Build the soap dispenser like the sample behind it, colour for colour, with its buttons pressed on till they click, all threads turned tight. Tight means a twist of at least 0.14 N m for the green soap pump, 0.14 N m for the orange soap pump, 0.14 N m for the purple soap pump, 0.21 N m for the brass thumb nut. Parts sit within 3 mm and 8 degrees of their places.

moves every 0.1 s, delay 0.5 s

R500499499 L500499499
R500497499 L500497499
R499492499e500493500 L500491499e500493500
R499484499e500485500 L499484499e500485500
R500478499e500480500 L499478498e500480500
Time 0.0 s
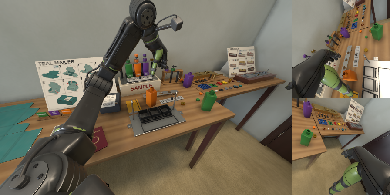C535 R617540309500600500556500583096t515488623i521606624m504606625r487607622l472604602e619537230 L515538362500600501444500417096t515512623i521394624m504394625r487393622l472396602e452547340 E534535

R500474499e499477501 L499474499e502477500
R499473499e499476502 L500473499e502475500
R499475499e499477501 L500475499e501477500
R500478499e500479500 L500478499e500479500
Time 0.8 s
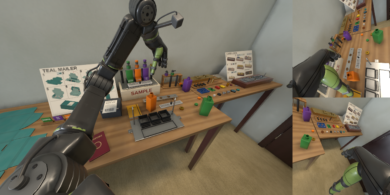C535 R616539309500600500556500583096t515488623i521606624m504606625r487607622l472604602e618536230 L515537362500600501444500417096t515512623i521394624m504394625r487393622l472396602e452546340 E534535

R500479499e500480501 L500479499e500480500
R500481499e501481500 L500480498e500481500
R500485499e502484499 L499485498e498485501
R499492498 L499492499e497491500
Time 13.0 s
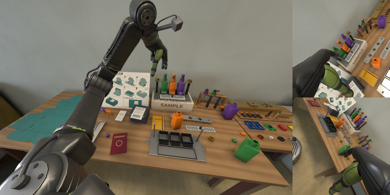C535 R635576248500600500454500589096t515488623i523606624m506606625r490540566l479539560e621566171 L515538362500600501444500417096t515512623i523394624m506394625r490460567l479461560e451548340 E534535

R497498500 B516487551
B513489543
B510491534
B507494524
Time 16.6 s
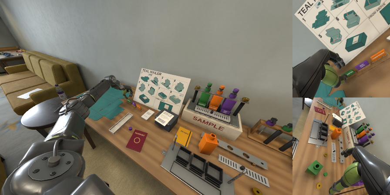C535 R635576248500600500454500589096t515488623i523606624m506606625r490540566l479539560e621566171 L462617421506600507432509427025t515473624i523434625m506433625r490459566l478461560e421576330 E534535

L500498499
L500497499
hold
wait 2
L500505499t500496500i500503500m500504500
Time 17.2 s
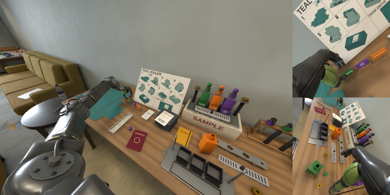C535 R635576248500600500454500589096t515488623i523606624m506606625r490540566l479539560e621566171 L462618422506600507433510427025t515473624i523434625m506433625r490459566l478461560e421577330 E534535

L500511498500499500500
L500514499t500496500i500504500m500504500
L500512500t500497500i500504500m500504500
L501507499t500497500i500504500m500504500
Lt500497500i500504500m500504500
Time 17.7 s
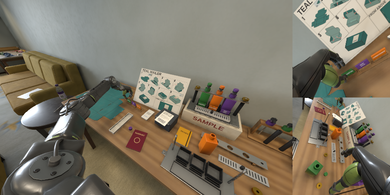C535 R635576248500600500454500589096t515488623i523606624m506606625r490540566l479539560e621566171 L462617422506600507433510427025t515473624i523434625m506433625r490459566l478461560e421576330 E534535

Lt500497500i500504500m501505500
Lt500497500i500504500m501504500
Lt500497500i500504500m500505500
Lt500496500i500504500m500505500
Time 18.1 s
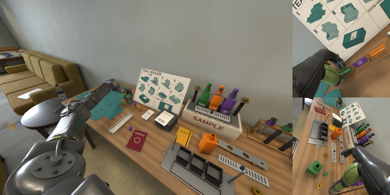C535 R635576248500600500454500589096t515488623i523606624m506606625r490540566l479539560e621566171 L463623422506600507433510426016t515468624i523438625m506438625r490459566l478461560e422579330 E534535

Li500504500m500505500
Lt499500500i500502500m500501500
Lt500494498i499502499m499503498l501500499
Lt501487496i499504498m499505497r500500497l501500497
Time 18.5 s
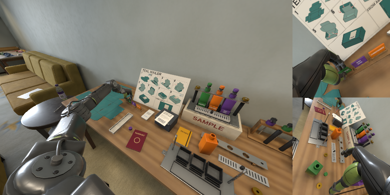C535 R635576248500600500454500589096t515488623i523606624m506606625r490540566l479539560e621566171 L463623421506600507433510426007t515465624i523443625m507444625r490459566l478461560e422579330 E534535

Lt502484494i499505497m499507496
Lr500500497l501500497
Lt501485495i499507498m499508496r500500497l501500498
L499497499t501486495l500500498
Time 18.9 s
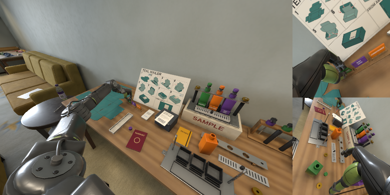C535 R635576248500600500454500589096t515488623i523606624m506606625r490540566l479539560e621566171 L463623422506600507433510426002t515464625i524447626m507447626r490459566l478461560e422579330 E534535

L499489500r500500497l500500498
L500477500i498507497m500508496l500500498
L501461498r500499497l500499498
L502449496
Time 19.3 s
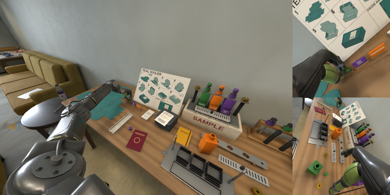C535 R635576248500600500454500589096t515488623i523606624m506606625r490540566l479539560e621566171 L463623422506600507433510426000t515461624i524446625m506447625r490460563l479461557e422579330 E534535

L505441491
L509441485r499499498l500499498
L514451477500499500500
L520465469e485488493
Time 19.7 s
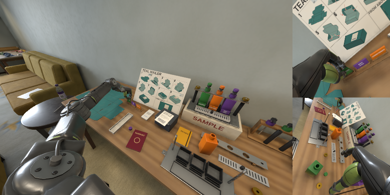C535 R635576248500600500454500589096t515488623i523606624m506606625r490540566l479539560e621566171 L463619422506600507433510426000t515461624i524447625m505447625r490460559l479461554e422577330 E534535

L526481460500499500500
L531493452499499500500
L534499448499499500500
L536499446499498499500
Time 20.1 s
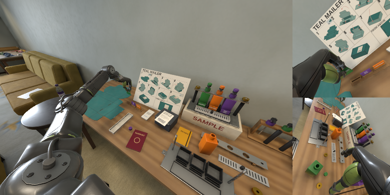C535 R635576248500600500454500589096t515488623i523606624m506606625r490540566l479539560e621566171 L464598419506600508433510426000t515461624i524447625m506447625r490459557l479460553e419570330 E534535

L536499445
L536499446499499500500
L536499446499498500500
L536499446
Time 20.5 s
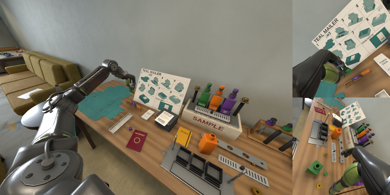C535 R635576248500600500454500589096t515488623i523606624m506606625r490540566l479539560e621566171 L476586401505600508435510425000t515461624i524447625m506447625r490458556l478459551e412567326 E534535

L536499446500499499500e520504513
L535499446500498500500
L535498446499498500500
L536499447
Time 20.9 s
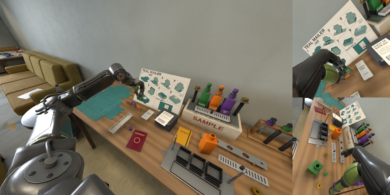C535 R635576248500600500454500589096t515488623i523606624m506606625r490540566l479539560e621566171 L489586381505600508437510423000t515461624i524447625m506447625r490458556l478459551e409567325 E534535

L535499447499499500500
L535499446499498500500e559489519
L535499446500498500500e562471515
L534499447500498500500e562461510
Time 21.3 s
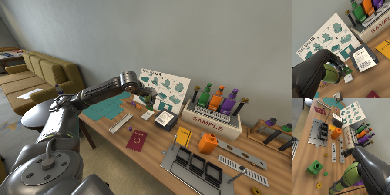C535 R635577248500600500454500589096t515488623i523606624m506606625r490540566l479539560e621566171 L507586354505599509439510421000t515461624i524447625m506447625r490458556l478459551e418569330 E534535

L530504451e558462502
L526513458499498500500e552466496
L520529467e542475493
L514544476e533485492
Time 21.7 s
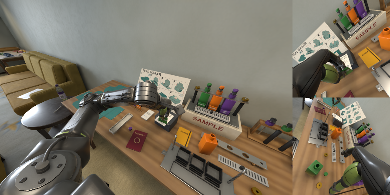C535 R635576248500600500454500589096t515488623i523606624m506606625r490540566l479539560e621566171 L523586331506600508441510420000t515461624i524447625m506447625r490458556l478459551e442570339 E534535

L508552485e524505495
L503553492e516525497
L500543496e510526498
L499528498
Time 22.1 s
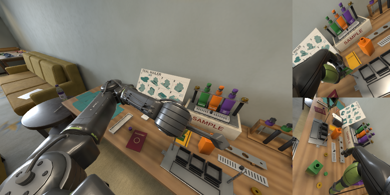C535 R635577248500600500454500589096t515488623i523606624m506606625r490540566l479539560e621566171 L537589310505600508443510418000t515461624i524447625m506447625r490458556l478459551e468554341 E534535

L499513499
hold
hold
hold
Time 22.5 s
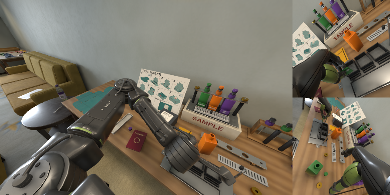C535 R635577248500600500454500589096t515488623i523606624m506606625r490540566l479539560e621566172 L542611303505600508444509418000t515461624i524447625m506447625r490458556l478459551e479555338 E534535

hold
hold
L498499501
hold
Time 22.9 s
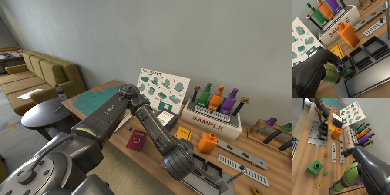C535 R635576248500600500454500589096t515488623i523606624m506606625r490540566l479539560e621566172 L542618302505600508443509418000t515461624i524447625m506447625r490458556l478459551e480560338 E534535

L498499501
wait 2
L501502500499501500500
L502504501499502501500
L501503501
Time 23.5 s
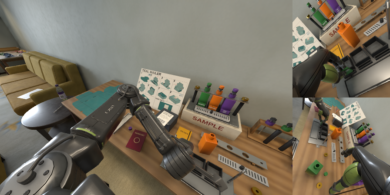C535 R635576248500600500454500589096t515488623i523606624m506606625r490540566l479539560e621566172 L542618302505600508444509418000t515461624i524447625m506447625r490458556l478459551e479560338 E534535

hold
hold
hold
hold
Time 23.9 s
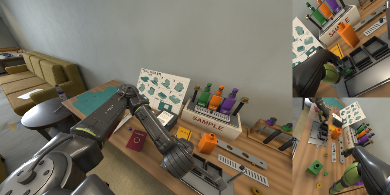C535 R635576248500600500454500589096t515488623i523606624m506606625r490540566l479539560e621566172 L542619303505600507443508418000t515461624i524447625m506447625r490458556l478459551e479560338 E534535

hold
hold
L498500499
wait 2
L499499500
hold
L499500500
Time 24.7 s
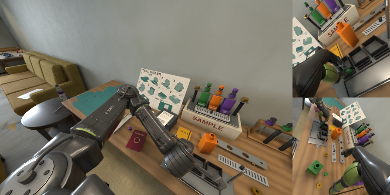C535 R635576248500600500454500589096t515488623i523606624m506606625r490540566l479539560e621566172 L543620303505600507442508419000t515461624i524447625m506447625r490458556l478459551e479560338 E534535

L500501501
L499502501
L499503500
L499504500
L499505500
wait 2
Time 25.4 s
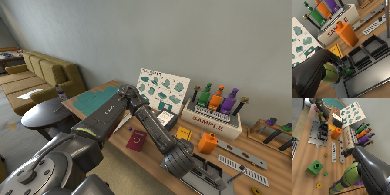C535 R635576248500600500454500589096t515488623i523606624m506606625r490540566l479539560e621566172 L543620303504600507442508419000t515461624i524447625m506447625r490458556l478459551e479561338 E534535

L499499499
hold
Lt501489496i498506498m500506497r500499500
Lt500496499i499502499m500502499
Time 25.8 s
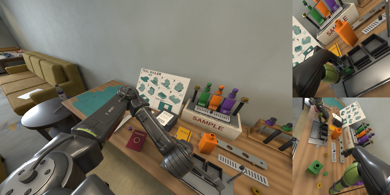C535 R635576248500600500454500589096t515488623i523606624m506606625r490540566l479539560e621566172 L543623303504600507442508419000t515461624i524447625m506447625r490458556l478459551e479562338 E534535

Lt500501500i500499500m500499500r500501500
Lt500503500i501497500m500497500r500501500
Lt500505500i500495500m500495500
Lt500506500i500493500m500492500r500500503l500500503
Lt500503500i500495500m500494500r500501504l500501503
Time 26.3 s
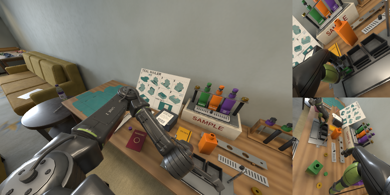C535 R635576248500600500454500589096t515488623i523606624m506606625r490540566l479539560e621566172 L543623303504600507442508419000t515462624i523447625m506447625r490458556l478459551e479562338 E534535

Lm500497500r500501507l501502506
hold
Lr500501503l500500503
Lr500500502l500500502
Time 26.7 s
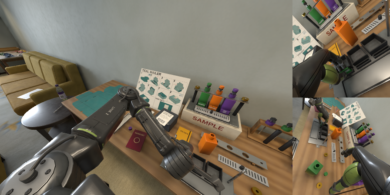C535 R635576248500600500454500589096t515488623i523606624m506606625r490540566l479539560e621566172 L543623303504600507442508419008t515466624i524443625m506443625r490459556l478459551e479562338 E534535

Lr500500502
hold
Lr500500501l501500501
hold
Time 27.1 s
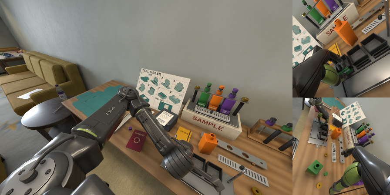C535 R635576248500600500454500589096t515488623i523606624m506606625r490540566l479539560e621566172 L543623303504600507442508419014t515468624i524439625m506439625r490460563l479461557e479562338 E534535

hold
hold
hold
hold
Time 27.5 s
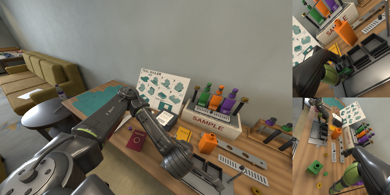C535 R635576248500600500454500589096t515488623i523606624m506606625r490540566l479539560e621566172 L543623303504600507442508419014t515468624i524439625m506439625r490460565l478461559e479562338 E534535

hold
hold
hold
hold
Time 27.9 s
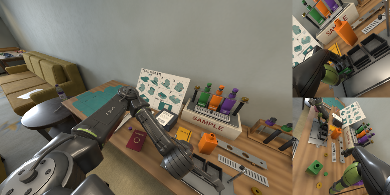C535 R635576248500600500454500589096t515488623i523606624m506606625r490540566l479539560e621566172 L543623303504600507442508419014t515468624i524439625m506439625r490460566l479461559e479562338 E534535

hold
L499490500t500505500i500494500m500495500
L498478500
Re500500500 L497463502i500496500e495475502
